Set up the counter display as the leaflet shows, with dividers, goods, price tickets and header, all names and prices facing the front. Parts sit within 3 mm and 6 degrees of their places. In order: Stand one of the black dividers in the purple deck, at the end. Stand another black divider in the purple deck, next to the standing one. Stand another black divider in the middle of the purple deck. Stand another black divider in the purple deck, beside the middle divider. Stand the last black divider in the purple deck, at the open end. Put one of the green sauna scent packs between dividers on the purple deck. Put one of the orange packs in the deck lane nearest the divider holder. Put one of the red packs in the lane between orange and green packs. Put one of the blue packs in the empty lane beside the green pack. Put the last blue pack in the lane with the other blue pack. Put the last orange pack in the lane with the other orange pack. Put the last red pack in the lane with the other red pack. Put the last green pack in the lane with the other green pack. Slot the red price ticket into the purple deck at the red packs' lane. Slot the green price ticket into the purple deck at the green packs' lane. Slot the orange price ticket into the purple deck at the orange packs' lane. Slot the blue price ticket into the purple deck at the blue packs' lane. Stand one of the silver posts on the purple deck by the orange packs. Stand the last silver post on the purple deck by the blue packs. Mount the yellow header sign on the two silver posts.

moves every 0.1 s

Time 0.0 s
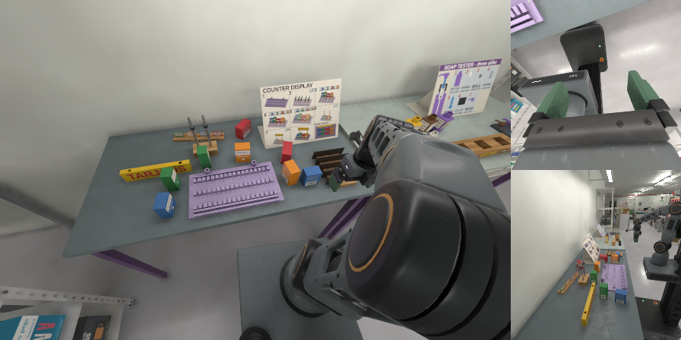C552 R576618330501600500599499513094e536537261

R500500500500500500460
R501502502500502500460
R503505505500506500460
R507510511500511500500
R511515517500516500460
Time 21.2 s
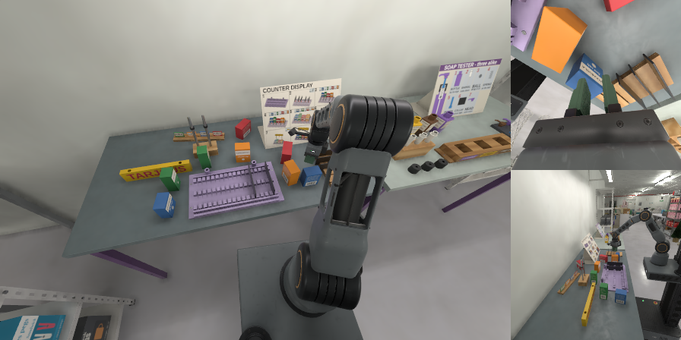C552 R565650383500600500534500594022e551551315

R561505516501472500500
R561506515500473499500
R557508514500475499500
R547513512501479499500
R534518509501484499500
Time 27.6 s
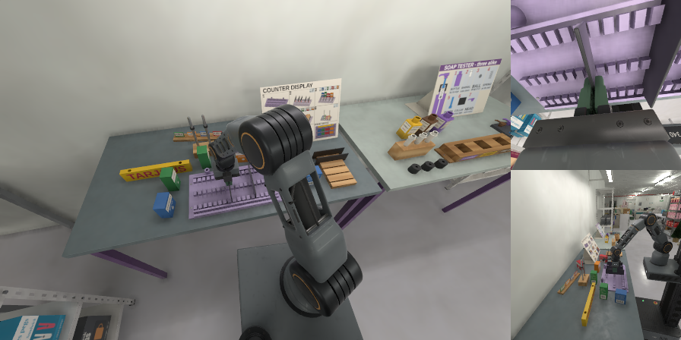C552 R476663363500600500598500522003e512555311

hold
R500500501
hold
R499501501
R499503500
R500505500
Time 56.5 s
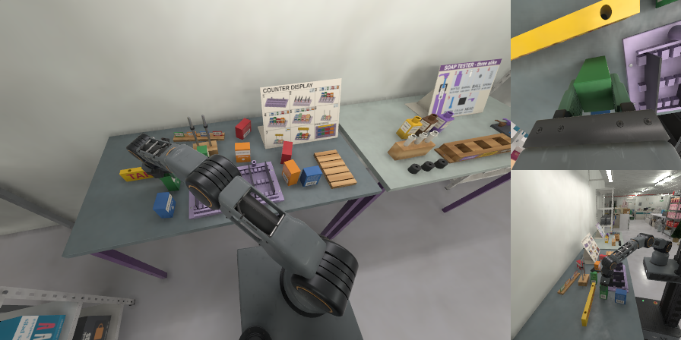C552 R413658368499599517599500510044e481587311

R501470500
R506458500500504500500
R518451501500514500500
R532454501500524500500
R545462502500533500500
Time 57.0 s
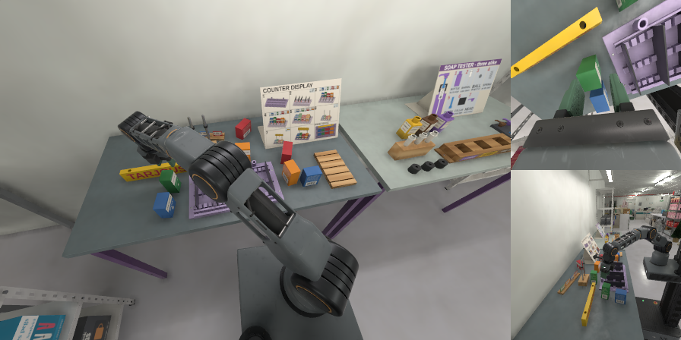C552 R422635368502598518599500486040e487575309

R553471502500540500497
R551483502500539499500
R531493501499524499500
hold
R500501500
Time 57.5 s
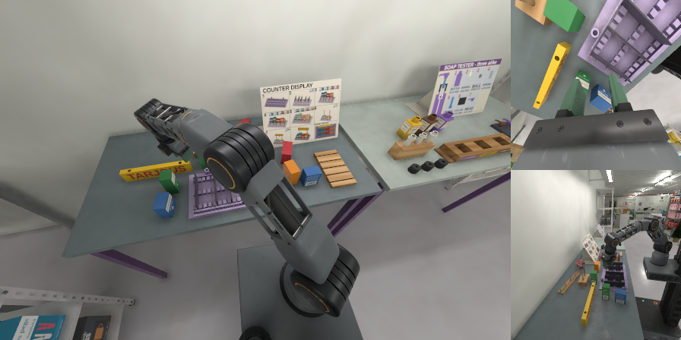C552 R438629369509599514584500445040e497562307

hold
hold
R496502499500496500526
R490506498500491500500
R481511496500483500500
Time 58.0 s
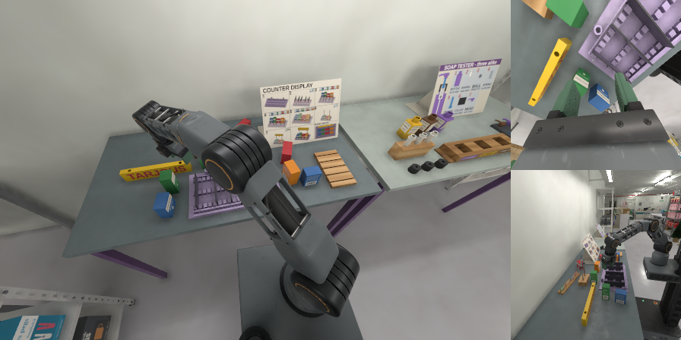C552 R435630368508599515588500453062e496563307

R473517494500475500500
R466521492500468501500
R462524491500464501500
R464522491500467500500
R470521492500472500500
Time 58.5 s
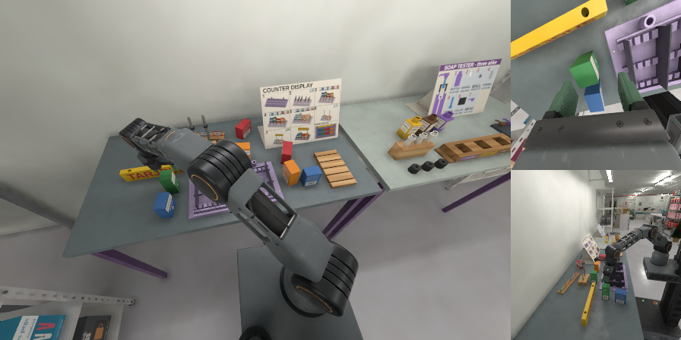C552 R419640364500599517600500503066e487572308

R482518496500482501500
R491516498500491501500
R497510499
R499505500
R501502500
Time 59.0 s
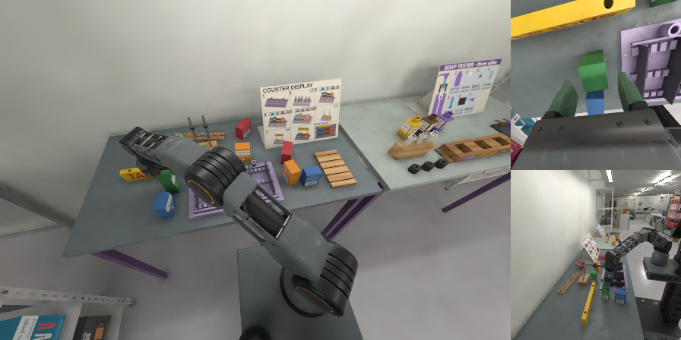C552 R414647363496599517598500521066e484577308

hold
R500500500
hold
hold
hold
R498503502
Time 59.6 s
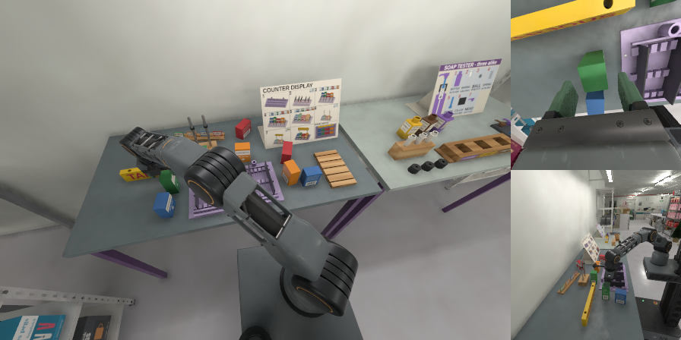C552 R414647363496599517598500521066e484577308

R496506504500499500500
R496513504
R498517502500500500489
R500519500
R500517500
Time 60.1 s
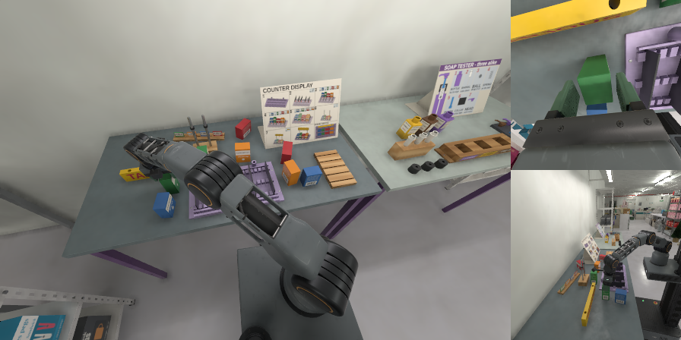C552 R413654364496599516598500521061e482582310

R501512500
R500506500
hold
R500500500
R501500500500500500485
hold
